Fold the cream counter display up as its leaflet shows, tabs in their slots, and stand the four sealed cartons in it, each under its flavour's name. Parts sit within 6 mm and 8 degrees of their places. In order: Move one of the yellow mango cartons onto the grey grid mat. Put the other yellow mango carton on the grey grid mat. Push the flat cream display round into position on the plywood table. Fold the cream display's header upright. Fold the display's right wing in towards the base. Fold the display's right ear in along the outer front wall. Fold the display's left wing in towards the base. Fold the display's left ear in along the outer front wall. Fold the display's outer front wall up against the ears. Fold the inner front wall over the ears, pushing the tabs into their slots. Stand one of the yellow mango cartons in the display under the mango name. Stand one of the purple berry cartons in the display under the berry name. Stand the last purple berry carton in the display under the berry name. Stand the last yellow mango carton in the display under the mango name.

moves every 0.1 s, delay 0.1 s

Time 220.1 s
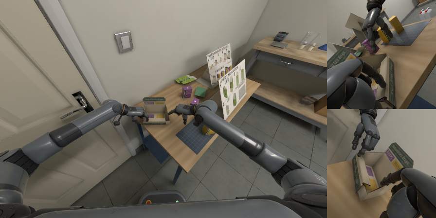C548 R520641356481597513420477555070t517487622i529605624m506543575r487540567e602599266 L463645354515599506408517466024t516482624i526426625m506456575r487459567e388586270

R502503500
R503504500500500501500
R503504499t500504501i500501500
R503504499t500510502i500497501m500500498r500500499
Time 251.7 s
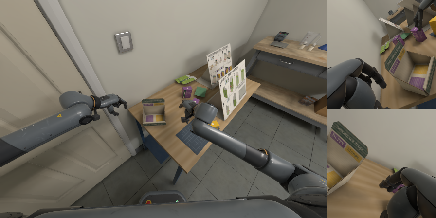C548 R532627353496598519483480597089t517495624i528598626m506604625r483600621e605599261 L436611349512597519447523418024t517481624i526426625m506456575r487459567e371565243

R544497509500522500500t500502499i500501498m500495500r500496500 L470462496501480500500e496469480
R545497508499522499500t500503500i500499498m500493500 L473466496501482500500
R544497508499521499500t500504500i500495498r500496500 L481476497500487500500
R542498508500520499500t500504500i500499499m500495500r500495500 L488486498500492500500
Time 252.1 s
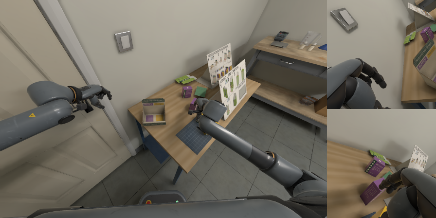C548 R551626357502598519515481597080t517500624i528595626m506598624r483596621e606599257 L423595347507597523474524407024t517481624i526426625m506456575r487459567e369552234

R530499506500515500500i500496500m500495500 L493494500
R517499503500509500500t500506500i500496500m500497500r500496500
R507499501t500515500i499489500m500495500r500498500
Rt500503500i500498500m500499500
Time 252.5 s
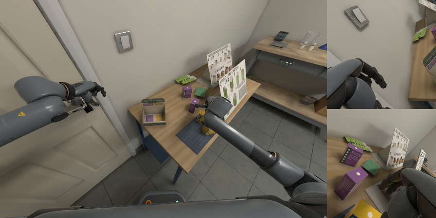C548 R565625359506598517536482591070t517504624i528590625m506592624r483591621e606599256 L420591347505597524481525405024t517481624i526426625m506456575r487459567e369551232

R500500500t500495500i500502500m500499500
hold
hold
hold
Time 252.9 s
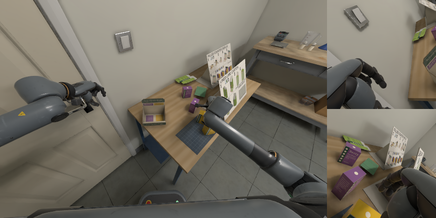C548 R565625359507598517537481591067t517505624i527589625m506590624r484590621e606599256 L420591347505597524481524405024t517481624i526426625m506456575r487459567e369551232

hold
R499499500
hold
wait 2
R500505500t500501500i500499500m500499500r500499500
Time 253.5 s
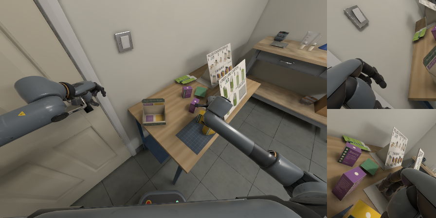C548 R565625359507598517537481591069t517504624i527589625m506590624r484590621e606599256 L420591347505597524481524405024t517481624i526426625m506456575r487459567e369551232

R499510501500501500500t500505500i500497500m500498500r500497500e499500500
R498517501t500503500i500498500m500497500
R498520502500501500500t500503500i500498500m500498500r500496500
R498520501t500500499i500498500m500498500r500498500
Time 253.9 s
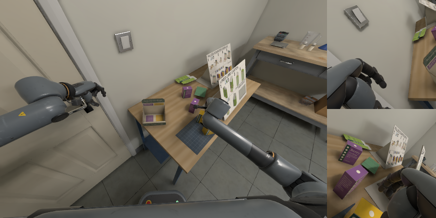C548 R564629360507598517537481591064t517507624i527587625m506588624r484588621e605600256 L420591347505597524480524405024t517481624i526426625m506456575r487459567e369552232

R499514501t500501500m500499500r500496500
R500512500t500506500i500496500m500498500
R500511500t500504500i500495500m500495500r500496500
R500508500t500504500i500495500r500495500
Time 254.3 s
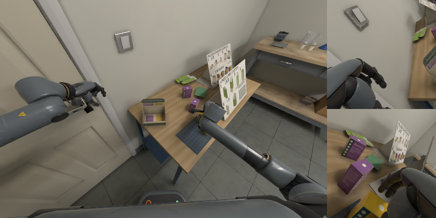C548 R564636360507598517538482591061t517508624i527585625m506586625r484584621e603602255 L420591347505597524481524405024t517481624i526426625m506456575r487459567e370552232

R500505500t500504500i500495500m500495500r500495500
R500503500t500504500i500495500m500495500r500495500
Rt500504500i500495500m500495500r500495500
Rt500504500i500495500m500495500r500495500
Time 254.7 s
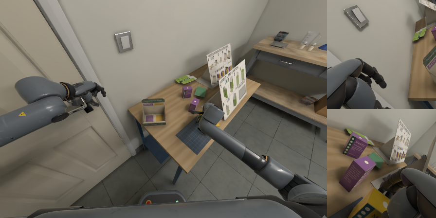C548 R564639360507598517538481591049t517514624i526579625m506580625r485579621e603603255 L420591347505597524481524405024t517481624i526426625m506456575r487459567e369552232

Rt500504500i500495500m500495500r500495500
Rt500504500i500495500m500495500r500495500
Rt500499500i500499500m500495500r500499500
Ri500501500m500495500r500501500
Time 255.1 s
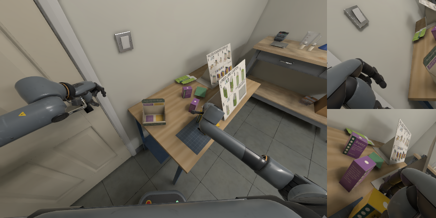C548 R564639360507598517538481591040t517517624i526573625m506574625r485574621e603603255 L420591347505597524481524405024t517481624i526426625m506456575r487459567e369552232

Rt500504500i500498500m500500499r500499500
Rt500511498i500495499m500500499
Rt501516498i499492499m500498499r500498499
Rm500496499r500497499
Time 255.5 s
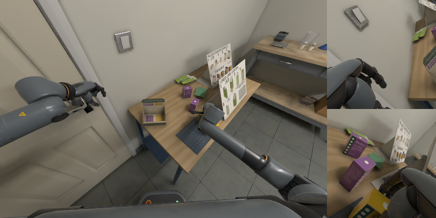C548 R564639360507598517538482591039t517517624i526573625m506573624r485573621e603603255 L420591347505597524481524405024t517481624i526426625m506456575r487459567e369552232

Ri499491498m500495499
Rt501513498r500498500
hold
Ri499493499
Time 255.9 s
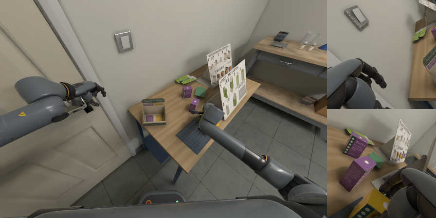C548 R564639360507598517538482591037t517518624i526572625m506572624r485573621e603603255 L420591347505597524481524405024t517481624i526426625m506456575r487459567e370552232

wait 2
R500496500
R499491500
R493482500500499500500
R485474500501498499500e500495511
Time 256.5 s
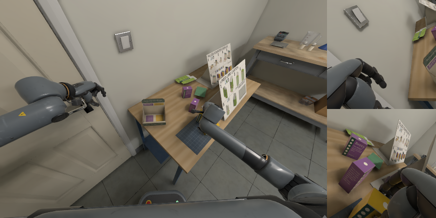C548 R563637360507598517538482591037t517518624i526572625m506572624r485573621e603603255 L420591347505597524480524405024t517481624i526426625m506456575r487459567e369552232

R472467501501495499500
R460466501501493500500
R453466500501492500500
R452465500501492499500
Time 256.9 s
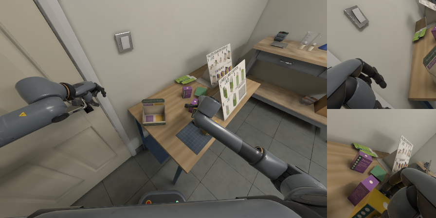C548 R550623360506598519531480593037t517518624i526572625m506572624r485573621e601602262 L420591347505597524481524405024t517481624i526426625m506456575r487459567e369552232

R450465501501491500500e479497535
R447466501501490500500e476495536
R445475501501490500500e472497533
R444485501501491500500e470498529
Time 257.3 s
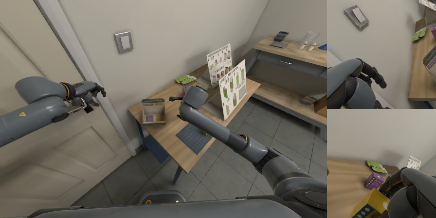C548 R527608361504598522517478596037t517518624i526572625m506572624r485573621e591601276 L420591347505597524481524405024t517481624i526426625m506456575r487459567e369552232

R444496501501491500500e470499524
R443504502502490500500e470500518
R444512502502490500500e471501514
R448517501502490501500e473502510
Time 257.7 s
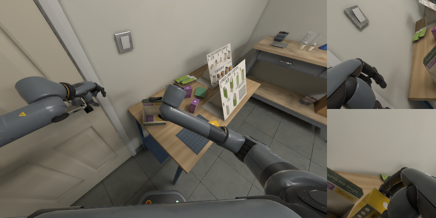C548 R503608362501597524503476597037t517518624i526572625m506572624r485573621e578601287 L420591347505597524481524405024t517481624i526426625m506456575r487459567e370552232

R462515500501493501500e481502506
R478509500501496501500
R491503500
hold
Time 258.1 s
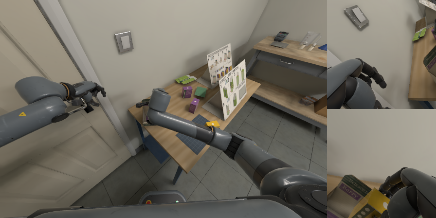C548 R488613362499597526495474597037t517518624i526572625m506572624r485573621e569601291 L420591347505597524481524405024t517481624i526426625m506456575r487459567e370552232

hold
hold
R500500500
hold
R501501500499499500500
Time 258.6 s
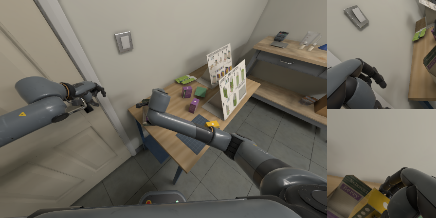C548 R488613362498597526495474596037t517518624i526572625m506572624r485573621e569601291 L420591347505597524481524405024t517481624i526426625m506456575r487459567e370552232

R502503500499499499500
R502509500500499499500
R501520500
R501526500503500500500
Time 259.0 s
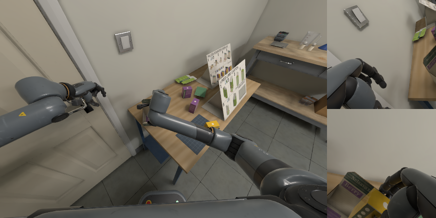C548 R488616362499597525493475597037t517518624i526572625m506572624r485573621e570602290 L420591347505597524481524405024t517481624i526426625m506456575r487459567e369552232

R501528501507500500500
R501527502509500500500
R501526503508500500500e507505492
R501522503506499501500
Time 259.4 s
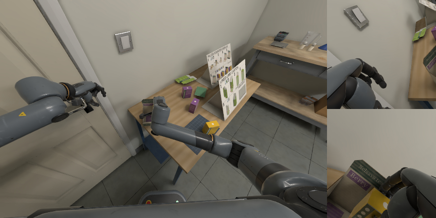C548 R489628363499594534493466594037t517518624i526572625m506572624r485573621e572605285 L420591347505597524481524405024t517481624i526426625m506456575r487459567e369552232

R501518503504499501500
R502514503
R501510502
R501508501
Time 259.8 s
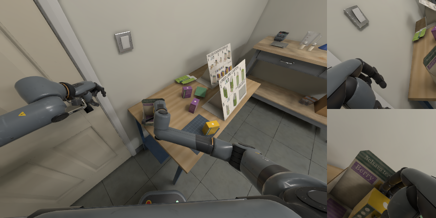C548 R489635364498592539493461592037t517518624i526572625m506572624r485573621e573606283 L420591347505597524481524405024t517481624i526426625m506456575r487459567e369551232

R500505500
R501503500
hold
hold
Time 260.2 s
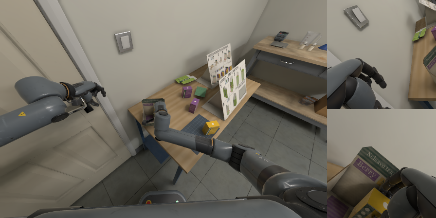C548 R489638365498592539493461592037t517518624i526572625m506572624r485573621e573607283 L420591347505597524481524405024t517481624i526426625m506456575r487459567e370551232

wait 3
Rm500497500r500498499
R500500499t501511499i500494499m500498500r500498500
R500501498t500504500i500498500m500499500r500499500
R500501498t500499500i500501500m500500499r500501500
R500500498i500501500m500501500r500502500
R500500498t500499500i500502500m500502500r500502500
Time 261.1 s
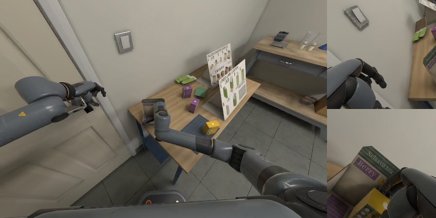C548 R489638364498592539493461592040t517516624i526573625m506573624r485573621e573607282 L420591347505597524481524405024t517481624i526426625m506456575r487459567e369551232

R500499498t500498500i500502500m500503500r500503500
R500497499i500502500
R500493499t500497500i500503500m500503500r500503500
R500491499t500499500
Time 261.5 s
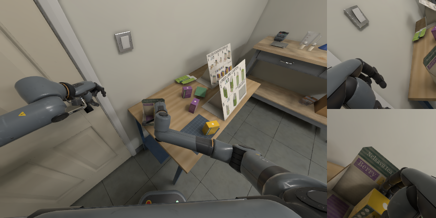C548 R489637363498592539493461592044t517515624i526575625m506576624r485576621e573607282 L420591347505597524481524405024t517481624i526426625m506456575r487459567e370551232

R500489499i500504500m500503500r500503500
R500488498r500503500
R502484495t500498500i500504500m500504500r500504500
R505480493t500499500i500502500m500502500r500502500e507495502
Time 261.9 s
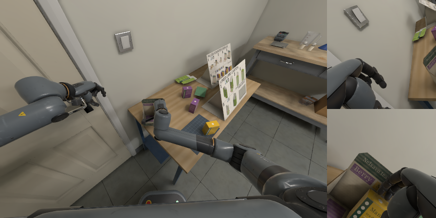C548 R489632363498592539493461592049t517514624i526579625m506579624r484580621e574607283 L420591347505597524481524405024t517481624i526426625m506456575r487459567e370551232

R517482492t500496500i500504500m500504500r500504500e516494498
R531487493499500500500t500498499i500502499m500502500r500502500e526494491
R544494495498501500500t500497499i500503499m500503500r500503500e535493484
R550497498497501500500t500498500i500502500m500503500r500502500e539490481
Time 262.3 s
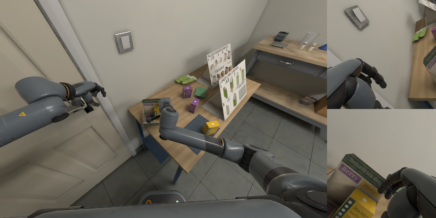C548 R499625360498592538493462592055t517511624i527583625m506583624r484583621e581605281 L420591347505597524481524405024t517481624i526426625m506456575r487459567e370552232

R549499507497500500500t500497500i500502500r500502500e535487485
R544499518497500499500e527485492
R536499534497501499500i500501500m500501500r500501500e514484504
R528499547496501500500m500501500r500501500e503484516
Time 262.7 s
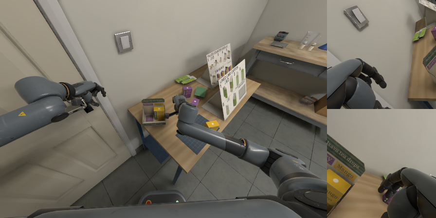C548 R519625365499594534493466594060t517508623i527585624m506585624r484585621e595599275 L420591347505597524480524405024t517481624i526426625m506456575r487459567e369552232

R523499552496500500500i500501500r500501500e496485522
R522499552496500500500t500499500i500501500m500501500r500501500e493486523
R522498553497501500500r500501500e489485525
R523499554497501500500t500499500i500501500m500501500r500501500
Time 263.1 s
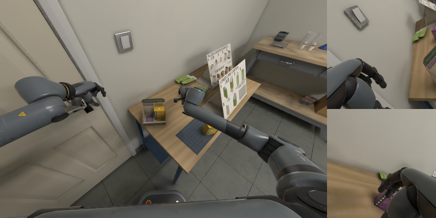C548 R530625387499596527494473596062t516507623i527586625m506586624r484586621e595593283 L420591347505597524481524405024t517481624i526426625m506456575r487459567e370551232

R523499555496501500500r500501500
R522499555496500500500t500499500i500501500m500502500r500502500
R521499554497500500500i500501500m500501500r500501500
R520500549497501500500t500498500i500502500m500502500r500502500
